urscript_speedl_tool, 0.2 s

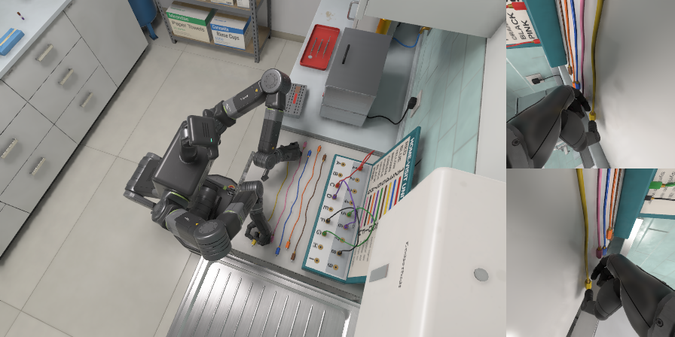R -81 1213 248, -49 57 -66, 85 14 -51, 11, tips 17 29 106, 18 65 107, 6 43 74, -10 40 66, -21 39 60. L 87 1214 678, 9 57 82, -97 -15 21, 10, tips 17 -29 106, 18 -65 108, 6 -43 74, -10 -40 66, -21 -39 60. Base. Camera 1222, -6 90 43, 100 7 0

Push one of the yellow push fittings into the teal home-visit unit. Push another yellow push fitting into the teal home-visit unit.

speedl(in_tool([0.014, 0.003, 0.015, 0.00, 0.00, 0.00]), a=5) # right
rq_move(225) # right
set_thumb([0.000, 0.000, 0.000]) # right
set_index([0.000, 0.000, 0.000]) # right
set_middle([0.000, 0.000, 0.000]) # right
set_ring([0.000, 0.000, 0.000]) # right
set_little([0.000, 0.000, 0.000]) # right
speedl(in_tool([0.017, -0.001, 0.012, 0.00, 0.00, 0.00]), a=5) # left
rq_move(227) # left
set_thumb([0.000, 0.000, 0.000]) # left
set_index([0.000, 0.000, 0.000]) # left
set_middle([0.000, 0.000, 0.000]) # left
set_ring([0.000, 0.000, 0.000]) # left
set_little([0.000, 0.000, 0.000]) # left
set_base([0.000, 0.000, 0.00])
